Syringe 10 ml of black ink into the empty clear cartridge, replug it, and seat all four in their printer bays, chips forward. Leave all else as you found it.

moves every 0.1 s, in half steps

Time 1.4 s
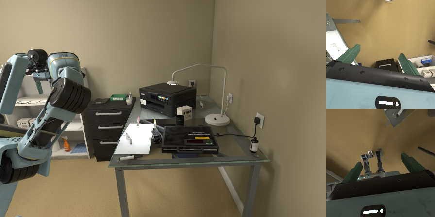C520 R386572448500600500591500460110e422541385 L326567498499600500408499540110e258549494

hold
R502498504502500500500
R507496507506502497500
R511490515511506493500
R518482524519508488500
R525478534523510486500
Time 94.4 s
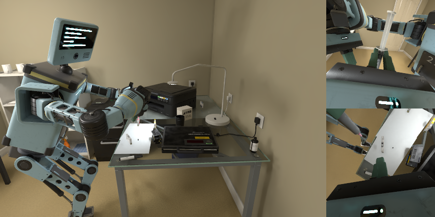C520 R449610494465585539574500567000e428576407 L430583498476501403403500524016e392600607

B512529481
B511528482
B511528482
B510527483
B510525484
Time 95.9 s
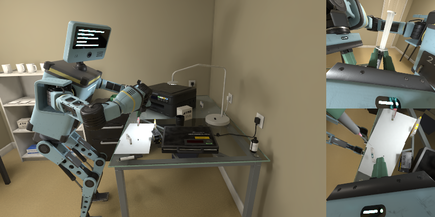C520 R453610511471585544584500555000e419576428 L436583518461501408408500539016e415600632

B503509494
B503508495
B503506496
B502505497
hold
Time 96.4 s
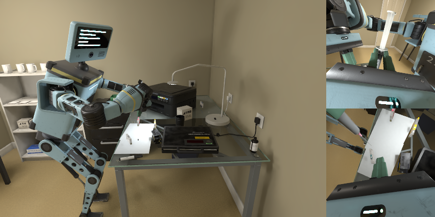C520 R454610513472585545585500553000e418576431 L437583520460501408408500540016e418600634

B500502499
hold
hold
hold
hold
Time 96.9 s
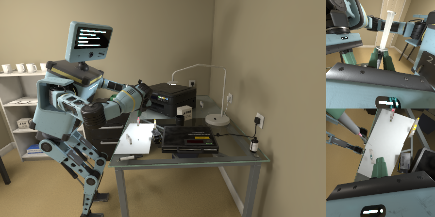C520 R454610513472585545585500553000e418576431 L436583520460501409409500540016e418600635

R496514504 L488520497
R491534509 L473544495
R483562516 L465572493
R478580520 L465588493500502500500
R476590522500502500500 L475582494
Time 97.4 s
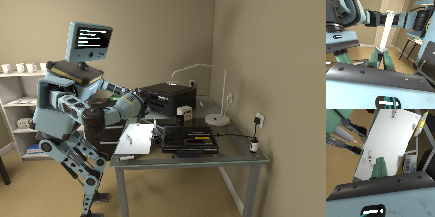C520 R450624517472585545585500553000e417582431 L429599519459500409409500541016e414608635

R478588522e494534505 L486560497
R481568516 L494534499
R489542509 L498512500
R494522505
hold
